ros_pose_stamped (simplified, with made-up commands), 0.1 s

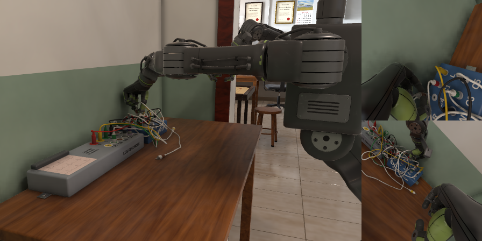R 374 -252 205, 1 0 -100, 97 25 1, 13, tips 17 27 106, 17 67 108, 6 43 74, -10 40 66, -21 39 60. L 658 -92 90, 11 12 -99, -89 45 -5, 2, tips 18 -33 108, 18 -54 110, 7 -45 63, -10 -43 55, -22 -42 50. Base. Camera 33 881 333, 40 -89 -23, -91 -41 1
right_pose: {position: {x: 0.3737, y: -0.2515, z: 0.2053}, orientation: {x: 0.613, y: 0.790, z: 0.002, w: 0.003}}
right_gripper: {position: 0.0126}
right_thumb: {thumb_x: 0.0175, thumb_y: 0.0274, thumb_z: 0.1058}
right_index: {index_x: 0.0174, index_y: 0.0667, index_z: 0.1079}
right_middle: {middle_x: 0.0065, middle_y: 0.0434, middle_z: 0.0739}
right_ring: {ring_x: -0.0097, ring_y: 0.0401, ring_z: 0.0662}
right_little: {little_x: -0.0212, little_y: 0.0386, little_z: 0.0598}
left_pose: {position: {x: 0.6581, y: -0.0920, z: 0.0904}, orientation: {x: -0.525, y: 0.847, z: 0.023, w: 0.080}}
left_gripper: {position: 0.0018}
left_thumb: {thumb_x: 0.0185, thumb_y: -0.0329, thumb_z: 0.1076}
left_index: {index_x: 0.0184, index_y: -0.0545, index_z: 0.1104}
left_middle: {middle_x: 0.0065, middle_y: -0.0448, middle_z: 0.0625}
left_ring: {ring_x: -0.0103, ring_y: -0.0432, ring_z: 0.0552}
left_little: {little_x: -0.0221, little_y: -0.0423, little_z: 0.0501}
base: {forward: 0.0000, left: 0.0000, turn_left: 0.000}

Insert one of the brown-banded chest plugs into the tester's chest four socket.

right_pose: {position: {x: 0.3736, y: -0.2517, z: 0.2054}, orientation: {x: 0.613, y: 0.790, z: 0.002, w: 0.003}}
right_thumb: {thumb_x: 0.0174, thumb_y: 0.0275, thumb_z: 0.1058}
right_index: {index_x: 0.0177, index_y: 0.0668, index_z: 0.1079}
right_middle: {middle_x: 0.0057, middle_y: 0.0438, middle_z: 0.0737}
right_ring: {ring_x: -0.0098, ring_y: 0.0402, ring_z: 0.0656}
right_little: {little_x: -0.0210, little_y: 0.0386, little_z: 0.0599}
left_pose: {position: {x: 0.6592, y: -0.0929, z: 0.0881}, orientation: {x: -0.525, y: 0.847, z: 0.028, w: 0.080}}
left_gripper: {position: 0.0002}
left_thumb: {thumb_x: 0.0185, thumb_y: -0.0441, thumb_z: 0.1016}
left_index: {index_x: 0.0215, index_y: -0.0406, index_z: 0.1013}
left_middle: {middle_x: 0.0066, middle_y: -0.0450, middle_z: 0.0613}
left_ring: {ring_x: -0.0106, ring_y: -0.0425, ring_z: 0.0558}
left_little: {little_x: -0.0223, little_y: -0.0425, little_z: 0.0498}
base: {forward: 0.0000, left: -0.0001, turn_left: 0.000}
